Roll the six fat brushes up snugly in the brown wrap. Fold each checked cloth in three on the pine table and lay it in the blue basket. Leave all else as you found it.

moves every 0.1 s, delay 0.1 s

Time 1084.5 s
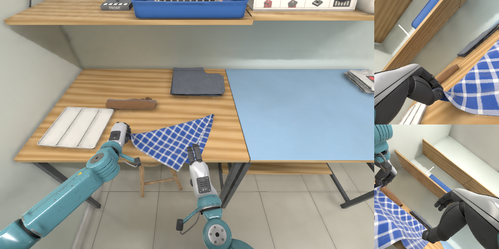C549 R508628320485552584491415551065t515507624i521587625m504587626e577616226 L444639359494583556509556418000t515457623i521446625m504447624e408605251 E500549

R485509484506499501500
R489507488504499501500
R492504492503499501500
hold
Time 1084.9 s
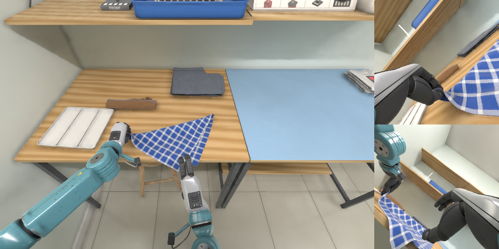C549 R502631315482545588492411544065t515507624i521587625m504587626e575616226 L444639359494583556509556418000t515457623i521446625m504447624e408605251 E500549

hold
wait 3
R501501500
hold
hold
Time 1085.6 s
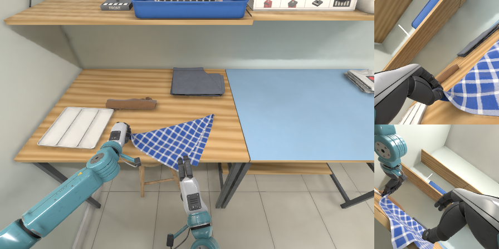C549 R503631315482545587492411544065t515507624i521587625m504587626e575616227 L444639359494583556509556418000t515457623i521446625m504447624e408605251 E500549

hold
R500501500 L500499500
R500505500e502504506 Le498503501
R500509500e504509509 L500499500e496506502
R500513501e504513508 Le494510503
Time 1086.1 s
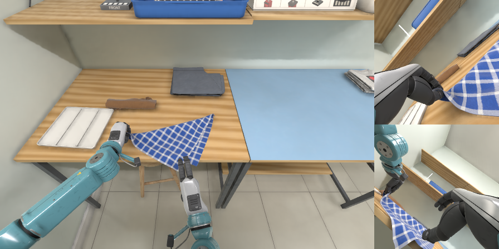C549 R503632314483545587492411544065t515507624i521587625m504587626e576616228 L444637358494583556509556418000t515457623i521446625m504447624e408604251 E500549

R500515501e503516506 Le492512504
R500517500e503518505 L499499500e492513504
R500519499e502519505 Le492514505
R500519500e502519505 Le492515505
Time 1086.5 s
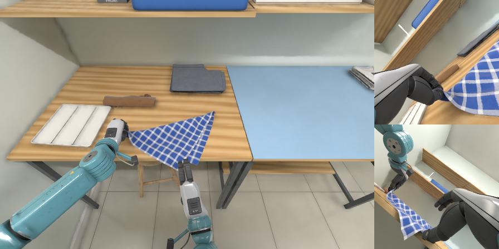C549 R503632311483545587492411545065t515507624i521587625m504587626e577615227 L444628355494583556509556418000t515457623i521446625m504447624e404601249 E500549

R500517500e502519505 Le493514506
R500515500e502516504 L500500500e494513505
R500513500e501513504 L500501500e496511504
R500509500e501510503 Le497508503
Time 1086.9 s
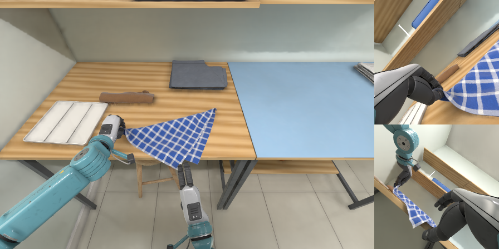C549 R503631309482545587492411544065t515507624i521587625m504587626e578616226 L444622352494583556509556418000t515457623i521446625m504447624e402601249 E500549

Re501505503
R500501500
hold
hold
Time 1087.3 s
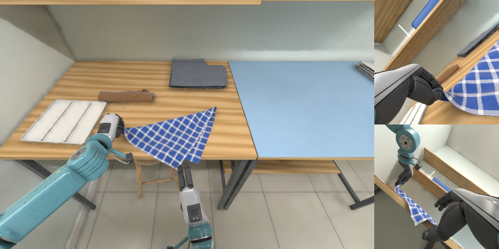C549 R503631308482545587492411544065t515507624i521587625m504587626e579616227 L444621352494583556509556418000t515457623i521446625m504447624e401600249 E500549

hold
hold
R499501501501500500500
R498503502502500500500
R497504503503500500500
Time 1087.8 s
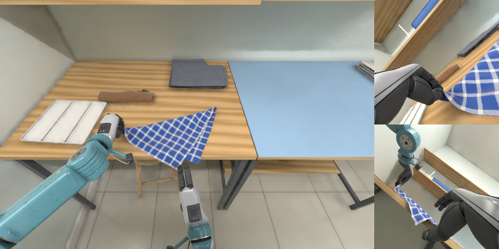C549 R502632309483543588492410543065t515507624i521587625m504587626e578616227 L444621352494583556509556418000t515457623i521446625m504447624e401600249 E500549

R497504503504500500500t500499500i500501500m500501500
R498504504504500501500
R498504504504500501500
R497504504503500501500t500498500i500502500m500502500
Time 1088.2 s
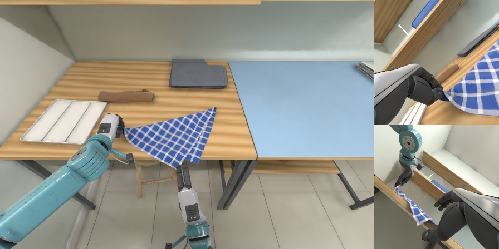C549 R501633310482538591493407537067t515506624i521588625m504588626e576616230 L444621352494583556509556418000t515457623i521446625m504447624e401600249 E500549

R497504504503500500500
R497504504504500500500t500498500i500502500m500502500
R498504504504500501500
R498505503503500501500
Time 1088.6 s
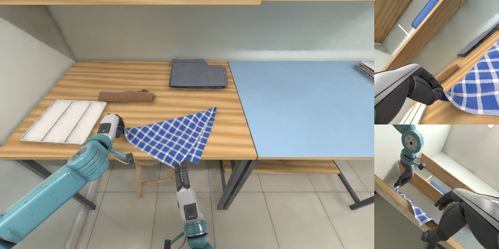C549 R500634312482533593493406533071t515504624i522590625m504590626e574616233 L444621352494583556509556418000t515457623i521446625m504447624e401600249 E500549

R497504504504500501500t500498500i500502500m500502500
R497504504504500501500
R497504504503500501500m500501500
R498503504503500500500
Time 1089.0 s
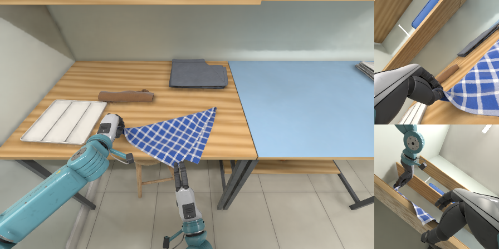C549 R499636314482528594495404528074t515502624i522591625m504591626e570617236 L444621352494583556509556418000t515457623i521446625m504447624e401600249 E500549

R498502504503500500500
R498501505
R499501506501501500500
R499501506502501501500
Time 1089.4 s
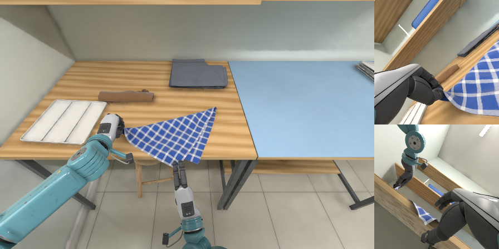C549 R498636316482525595495403524074t515502624i522591625m504591626e568616239 L444621352494583556509556418000t515457623i521446625m504447624e401600249 E500549

R498501506
R498500505502500500500
R499500505
R498501506502500500500
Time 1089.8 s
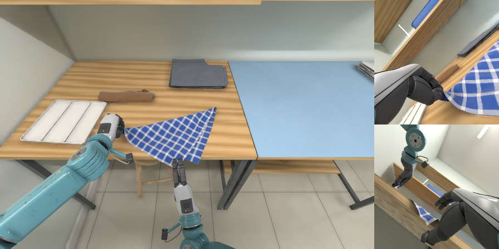C549 R497637318482522596496402521074t515502624i522591625m504591626e566616241 L444621352494583556509556418000t515457623i521446625m504447624e401600249 E500549

R498501506
R498501505501501500500
R499501505502501501500
R499500506
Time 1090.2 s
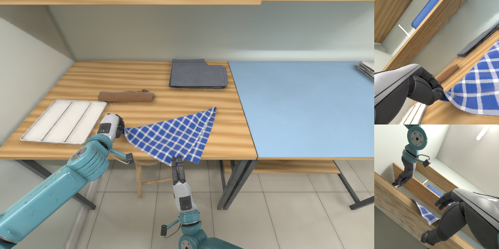C549 R497637321483519597497402519074t515502624i522591625m504591626e563616243 L444621352494583556509556418000t515457623i521446625m504447624e401600249 E500549

R498500506502500500500
R498501506
R498501506502500500500
R498501506
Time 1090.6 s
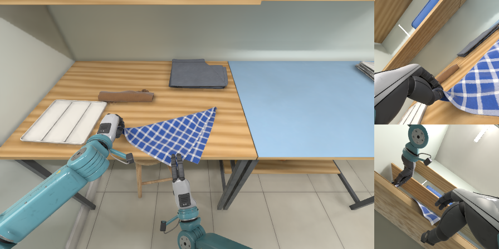C549 R496637324483516597497401516074t515502624i522591625m504591626e560615246 L444621352494583556509556418000t515457623i521446625m504447624e401600249 E500549

R498500505501501501500
R499500505501501501500
R499500505501500500500
R499500506501500500500
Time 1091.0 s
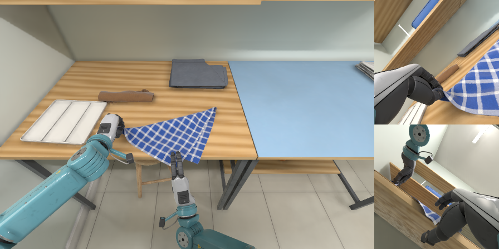C549 R495637326483515598498401514074t515502624i522591625m504591626e558615248 L444621352494583556509556418000t515457623i521446625m504447624e401600249 E500549

R500500506
R500500505t500501500i500499500m500499500
R499500505
R499500506501501500500e496498508
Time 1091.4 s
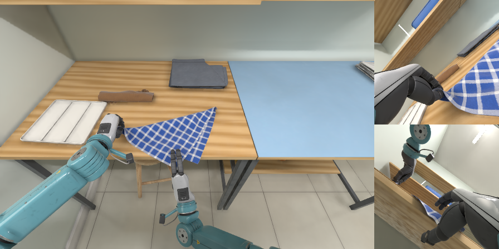C549 R495637328484514598498401514073t515503624i522591625m504591626e556614250 L444621352494583556509556418000t515457623i521446625m504447624e401600249 E500549

R499500506e495497509
R499500506e496497507
R499499506e496497506
R499500505501500500500e495498506
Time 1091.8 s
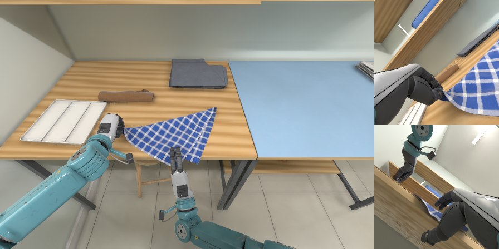C549 R495637331484513598498401513073t515503624i522591625m504591626e554613253 L444621352494583556509556418000t515457623i521446625m504447624e401600249 E500549

R499500505e494498506
R499500506501501500500i500499500e494498505
R500499504t500501500i500498500e497498504
Rt501506500i499495500m500498499e502499503
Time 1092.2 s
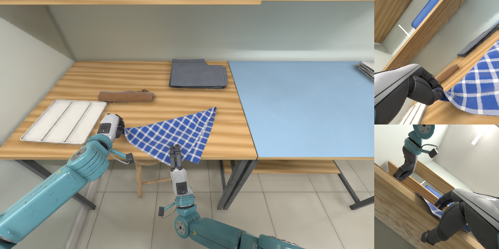C549 R494636332485512598498401512072t515503624i522590625m504591626e552612255 L444621352494583556509556418000t515457623i521446625m504447624e401600249 E500549

R501498499t500502500i500497500m500497500
R500498499t500501500i500498500m500499500
R500497499t500506500i500495500m500497500e504499503
R500497498t500502500i500497500e505499505
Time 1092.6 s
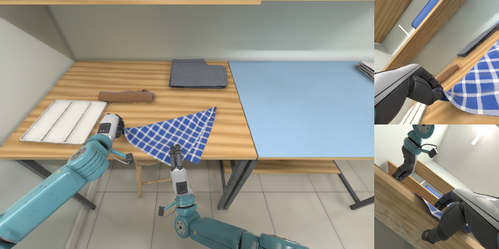C549 R495635332485512598498401512065t515507624i521585625m504588625e554612256 L444621352494583556509556418000t515457623i521446625m504447624e401600249 E500549

Rt500504500i500495500m500495500e505499504
R500499498t500504500m500495500
R500497498i500495500m500495500
Rt500504500m500495500
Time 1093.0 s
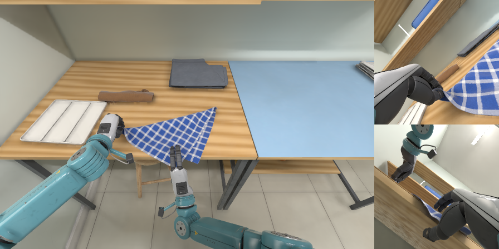C549 R495634331485512598498401512054t515512624i521580625m504582625e556612257 L444621352494583556509556418000t515457623i521446625m504447624e401600249 E500549

R500498498t500499500i500499500m500499500
R500499496499500500500t500504500i500497500m500499500
R500499494t500502500i500499500m500497500
R501499494t500503500i500498500m500499500
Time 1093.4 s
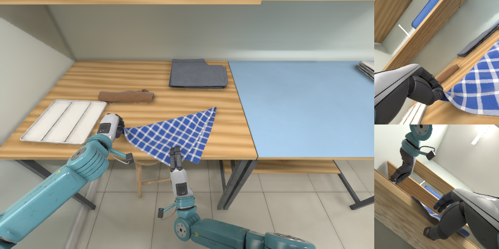C549 R495634330485513598498401513049t515515625i521577625m504580625e557612256 L444621352494583556509556418000t515457623i521446625m504447624e401600249 E500549

R501499494t500507499i500495499m500497499
R500499495499500500500t500502500i500499500m500499500
R500499495t500505499i500497500m500497500
R500499494t500499501i500501501m500500501
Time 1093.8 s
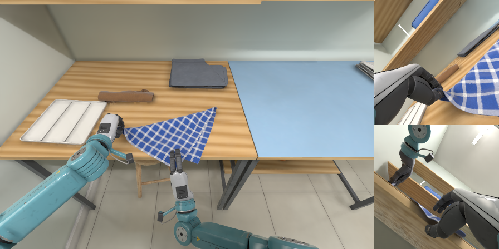C549 R495633327485514598498401514042t515519624i521575625m504577625e559613254 L444621352494583556509556418000t515457623i521446625m504447624e401600249 E500549

R501499494t500499500m500499500
R501499494499500500500t500499500i500501500m500499500
R501499494
R500499494
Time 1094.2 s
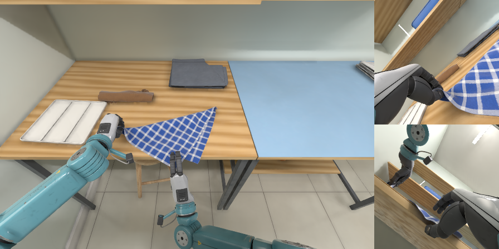C549 R495633325485515598498401515042t515519624i521575625m504576625e561614253 L444621352494583556509556418000t515457623i521446625m504447624e401600249 E500549

hold
R500500499
hold
hold
R500499498499499500500
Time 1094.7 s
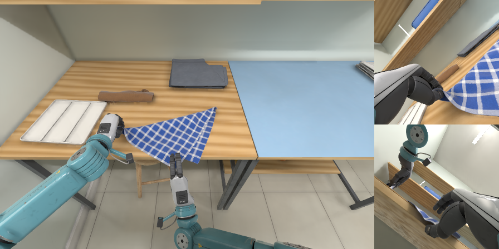C549 R495633324485515598498401515042t515519624i521575625m504576625e562614252 L444621352494583556509556418000t515457623i521446625m504447624e401600249 E500549

R500497497t500504500i500498500m500499500
R500497497499499499500t500502500m500498500
R499497497499498499500i500499500m500499500
R499498497t500505500i500496500m500498500
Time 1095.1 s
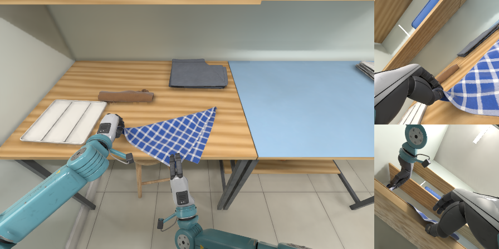C549 R495632322483517597497401516038t515521624i521573625m504574625e564614252 L444621352494583556509556418000t515457623i521446625m504447624e401600249 E500549

R499498497499499500500t500504500i500496500m500496500
R499499497i500495500m500495500
R500501499499500500500t500503500i500495500m500495500
R500501500499500500500t500503500i500496500m500495500
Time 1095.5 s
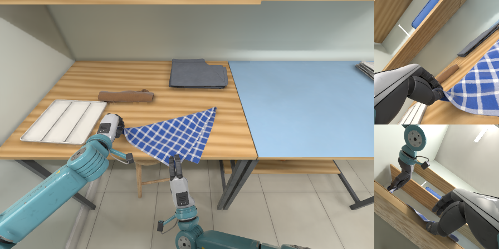C549 R495631321483518597497402518029t516525624i521568625m504569625e565614251 L444621352494583556509556418000t515457623i521446625m504447624e401600249 E500549

R500501500t500503500i500495500m500495500
R500501499499499500500t499503500i500496500m500495500
Rt499504500i500495500m500495500
R500501499499500500500t500504500m500496500
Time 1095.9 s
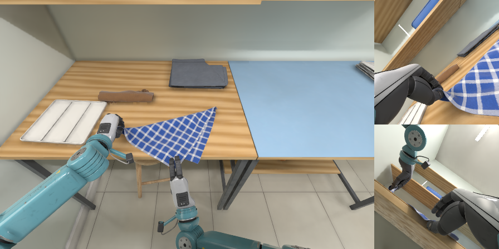C549 R495632321482519596496402519019t515529624i521563625m504563625e566614251 L444621352494583556509556418000t515457623i521446625m504447624e401600249 E500549

R500501499t500504500i500496500m500495500
R500501499499500500500t500504500
Rt500504500
R500501500499500499500t500504500i500497500m500497500
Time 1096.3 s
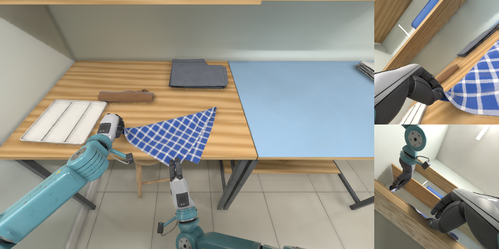C549 R495632321482520596496402520010t515534624i521559625m504558625e566614250 L444621352494583556509556418000t515457623i521446625m504447624e401600249 E500549

Rt500501500i500499500m500499500
Rt500504499i500496499m500498499
Rt501510497i500493498m500496499
Rt501514495i499491496m500495498
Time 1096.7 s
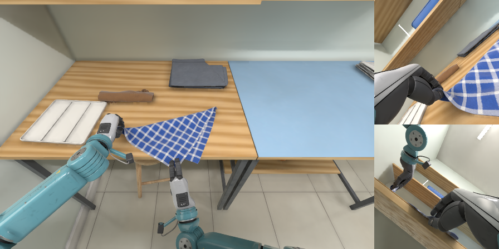C549 R494633321482521596496402521002t516539623i521554625m504556625e566614250 L444621352494583556509556418000t515457623i521446625m504447624e401600249 E500549

Ri499493497
hold
R500499500
hold
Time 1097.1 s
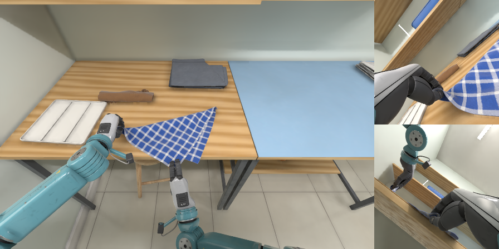C549 R494632321482521596496402521000t516541622i520554624m504553623e567614250 L444621352494583556509556418000t515457623i521446625m504447624e401600249 E500549

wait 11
R500500499
hold
hold
hold
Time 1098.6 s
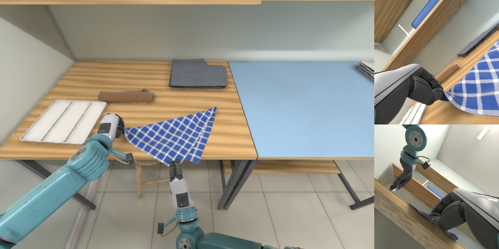C549 R494632321482521596496402521000t516541622i520554624m504553623e567614250 L444621352494583556509556418000t515457623i521446625m504447624e401600249 E500549

R500499500499500500500
R500498501
R500496501498500500500
R500494501497500500500
R500493501496500500500e507499502
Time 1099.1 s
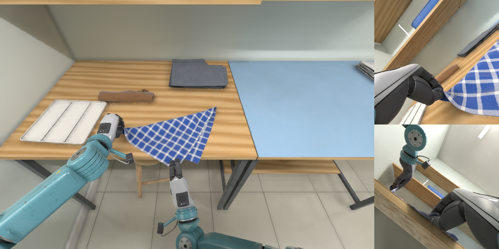C549 R494631321482524595496403524000t516541622i520554624m504553623e568614250 L444621352494583556509556418000t515457623i521446625m504447624e401600249 E500549

R500493502496500499500
R500494503496500499500
R500494503496500500500
R500494502496500500500
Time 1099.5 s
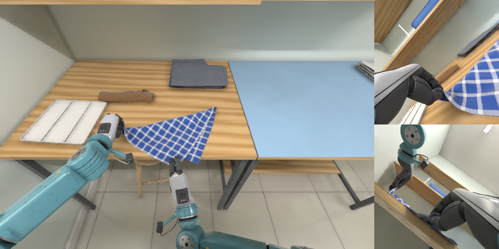C549 R494628322482530594495405530000t516541622i520554624m504553623e571614250 L444621352494583556509556418000t515457623i521446625m504447624e401600249 E500549

R500494503496500499500
R501494503496500499500
R501495503496500499500
R501495503496501500500
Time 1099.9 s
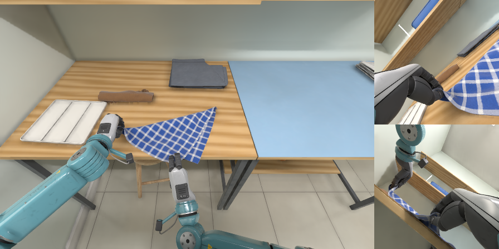C549 R495626323483536592494407535000t516541622i520554624m504553623e573614250 L444621352494583556509556418000t515457623i521446625m504447624e401600249 E500549

R500495504496501500500
R500495504496501499500
R501495504496500499500
R501495504496500499500
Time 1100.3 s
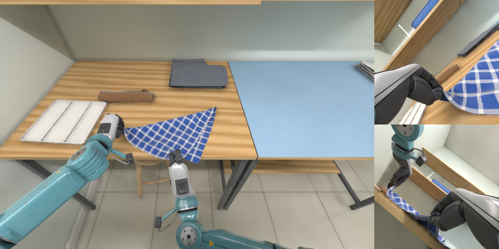C549 R495624325484542589493409541000t516541622i520554624m504553623e573614250 L444621352494583556509556418000t515457623i521446625m504447624e401600249 E500549

R501496504496501499500
R500496504496501499500
R500495504496500500500
R501495504495500500500
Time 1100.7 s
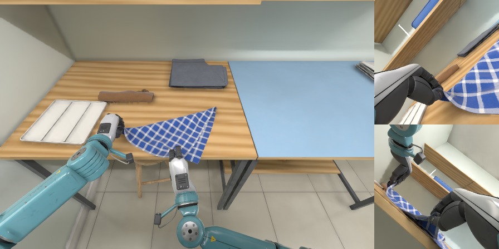C549 R495623326485547587493412547000t516541622i520554624m504553623e574614250 L444621352494583556509556418000t515457623i521446625m504447624e401600249 E500549

R501496504496501499500
R501496504496501499500
R501496504497500500500
R501497503498500500500
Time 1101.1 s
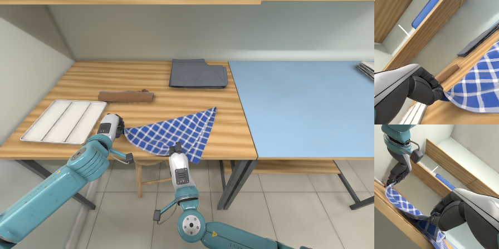C549 R496621328486552584492415552000t516541622i520554624m504553623e574614250 L444621352494583556509556418000t515457623i521446625m504447624e401600249 E500549

hold
R500499500499500500500
R500500500
hold
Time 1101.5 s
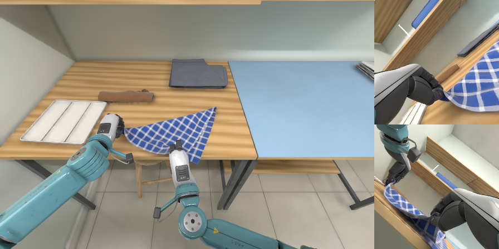C549 R496621328486554583492416553000t516541622i520554624m504553623e574614250 L444621352494583556509556418000t515457623i521446625m504447624e401600249 E500549

hold
hold
R500496500e497498494 L500496500e506501496
R500489500e494493486 L500489500e513500491
R500482500e492486483 L500482499501500500500e517496489
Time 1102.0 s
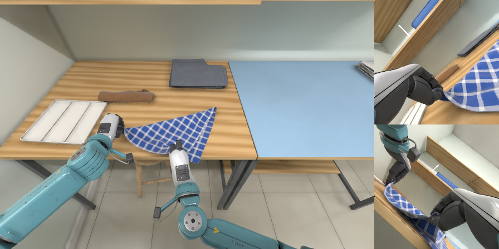C549 R496620329486554583492416553000t516541622i520554624m504553623e573615248 L444620352494583556509556418000t515457623i521446625m504447624e404602248 E500549

R500477499e492482484 L500478499e517491490
R500474500e492481485 L499474500e516488492
R500474500e493480487 L500474500e514486494
R500478500501500500500e494479490 L500478500e512484495
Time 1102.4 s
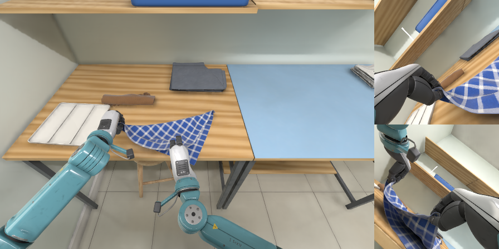C549 R496619332486554583492416553000t516541622i520554624m504553623e569615245 L444618356494582557509557418000t515457623i521446625m504447624e410605247 E500549

R500478500e495479492 L500478500e511483495
R500478500e495479492 L500478500e511483496
R500479500e495479493 L500479500e510483496
R500480500e496479494 L500480500e510483496
